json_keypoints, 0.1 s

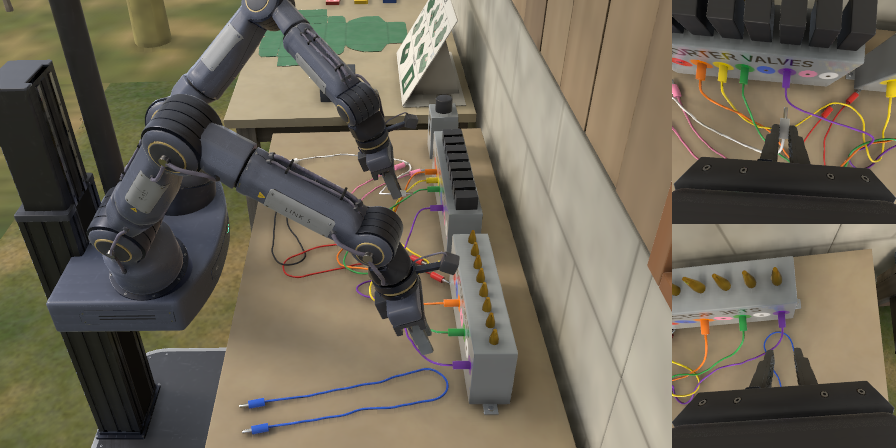R 589 -402 934, 34 0 -94, 0 -100 0, 27. L 562 59 920, 35 0 -94, 0 -100 0, 12. Base. Camera 504 -1188 1741, -5 81 -59, 100 3 -4
{"right": {"points": [547.9, -401.8, 1047.1, 589.1, -378.1, 934.4, 588.9, -425.5, 934.3]}, "left": {"points": [520.1, 58.8, 1032.7, 561.6, 42.8, 920.1, 561.6, 75.2, 920.2]}, "base": [0.0, 0.0, 0.000]}

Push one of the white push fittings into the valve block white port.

{"right": {"points": [548.0, -401.8, 1047.0, 589.1, -378.1, 934.2, 588.9, -425.5, 934.2]}, "left": {"points": [538.0, 7.6, 1029.4, 580.7, -2.6, 917.3, 580.7, 17.7, 917.3]}}
